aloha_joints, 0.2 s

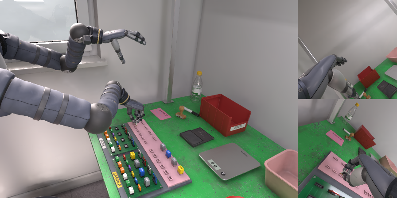R joints 61 12 -83 77 24 -76 73, 609 -7 833, 1 -8 -100, 100 -5 1, 3, tips 15 38 124, 24 56 125, 6 55 126, -10 42 57, -22 41 52. L joints 60 13 -50 117 4 -83 47, 587 -26 1191, 64 -18 -74, -72 20 -67, 96, tips 15 12 123, 21 -106 124, 4 -106 125, -13 -107 122, -28 -104 102. Torso joints 724. Base. Camera 239 -823 1421, 42 78 -46, 89 -46 3
[1.044, 0.230, -0.868, 2.036, 0.068, -1.443, 0.821, 1.00, 0.015, 0.012, 0.123, 0.021, -0.106, 0.124, 0.004, -0.106, 0.125, -0.013, -0.107, 0.122, -0.028, -0.104, 0.102, 1.060, 0.206, -1.448, 1.351, 0.424, -1.320, 1.279, 0.03, 0.015, 0.038, 0.124, 0.024, 0.056, 0.125, 0.006, 0.055, 0.126, -0.010, 0.042, 0.057, -0.022, 0.041, 0.052, 0.724, 0.000, 0.000, 0.000]

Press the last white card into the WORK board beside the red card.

[1.045, 0.229, -0.868, 2.035, 0.068, -1.443, 0.820, 1.00, 0.015, 0.012, 0.123, 0.021, -0.106, 0.124, 0.004, -0.106, 0.125, -0.013, -0.107, 0.122, -0.028, -0.104, 0.102, 1.058, 0.118, -1.504, 1.376, 0.393, -1.441, 1.349, 0.00, 0.017, 0.052, 0.119, 0.022, 0.050, 0.123, 0.005, 0.048, 0.121, -0.010, 0.042, 0.057, -0.021, 0.041, 0.052, 0.723, 0.000, 0.000, 0.000]
